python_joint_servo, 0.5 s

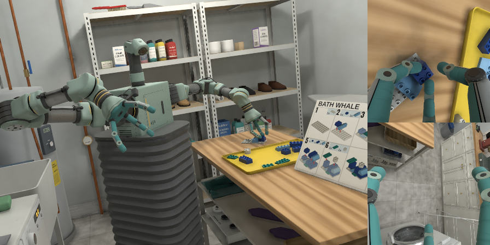R joints 72 117 -46 143 -109 66 -97, 338 -431 306, 78 1 -62, 29 -90 34, 142, tips 0 -82 147, 71 41 147, -71 41 147. L joints 97 89 -111 115 -125 63 10, 437 476 46, 44 -3 -90, 89 -8 44, 29, tips 0 24 147, 20 -10 147, -19 -10 147. Torso joints 364. Base. Camera 943 -1197 501, -50 85 -19, 87 48 -13
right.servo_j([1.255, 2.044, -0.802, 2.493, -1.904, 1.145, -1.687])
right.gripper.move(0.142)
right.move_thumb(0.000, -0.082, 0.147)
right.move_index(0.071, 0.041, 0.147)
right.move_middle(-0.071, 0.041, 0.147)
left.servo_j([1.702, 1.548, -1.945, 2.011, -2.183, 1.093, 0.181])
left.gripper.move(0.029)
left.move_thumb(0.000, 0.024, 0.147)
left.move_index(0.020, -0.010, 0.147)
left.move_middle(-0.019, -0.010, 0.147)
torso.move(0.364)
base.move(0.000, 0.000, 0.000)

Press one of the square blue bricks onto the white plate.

left.servo_j([1.703, 1.549, -1.939, 2.014, -2.191, 1.108, 0.196])
left.gripper.move(0.015)
left.move_index(0.013, -0.010, 0.145)
left.move_middle(-0.012, -0.009, 0.144)
